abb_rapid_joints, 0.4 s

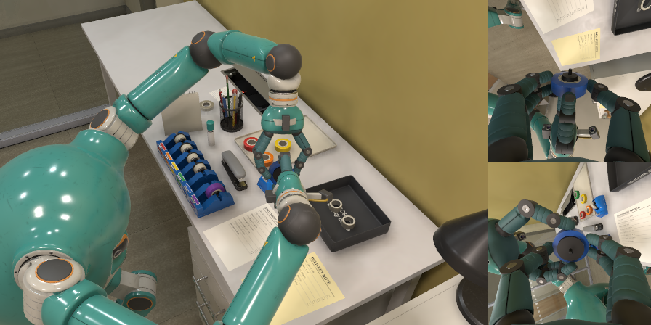R joints 112 58 -41 90 -51 65 -36, 536 28 296, -9 92 -39, 3 -39 -92, 46, tips 0 -31 145, 12 32 147, -12 32 147. L joints 156 60 -88 79 -48 86 65, 536 38 297, 2 -39 -92, 99 14 -4, 48, tips 0 33 145, 12 -33 146, -12 -32 146. Torso joints 275. Base. Camera 488 -688 985, -3 74 -68, 100 5 0
T_ROB_R: MoveAbsJ [112.4,57.8,-40.5,89.9,-51.1,64.8,-35.8], vmax, fine, tool0;
T_ROB_R: g_MoveTo 45.8;
T_ROB_R: Set_thumb [0.0,-31.3,145.2];
T_ROB_R: Set_index [11.5,31.5,146.6];
T_ROB_R: Set_middle [-11.5,31.6,146.6];
T_ROB_L: MoveAbsJ [156.2,59.5,-88.1,79.1,-47.7,86.2,65.3], vmax, fine, tool0;
T_ROB_L: g_MoveTo 48.0;
T_ROB_L: Set_thumb [0.0,32.7,145.2];
T_ROB_L: Set_index [11.5,-32.9,146.4];
T_ROB_L: Set_middle [-11.5,-31.8,146.1];
Set_torso [274.6];
Set_base [0.0,0.0,0.0];

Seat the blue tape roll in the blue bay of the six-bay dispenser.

T_ROB_R: MoveAbsJ [112.4,57.8,-40.5,89.7,-51.0,64.9,-35.9], vmax, fine, tool0;
T_ROB_R: g_MoveTo 31.1;
T_ROB_R: Set_thumb [0.0,-9.3,138.5];
T_ROB_R: Set_index [11.5,14.4,142.6];
T_ROB_R: Set_middle [-11.5,13.6,141.7];
T_ROB_L: MoveAbsJ [156.2,59.5,-88.1,79.0,-47.7,86.2,65.3], vmax, fine, tool0;
T_ROB_L: g_MoveTo 33.2;
T_ROB_L: Set_thumb [0.0,19.0,142.3];
T_ROB_L: Set_index [11.5,-21.0,144.4];
T_ROB_L: Set_middle [-11.5,-22.8,144.6];
Set_base [-35.8,4.2,11.3];
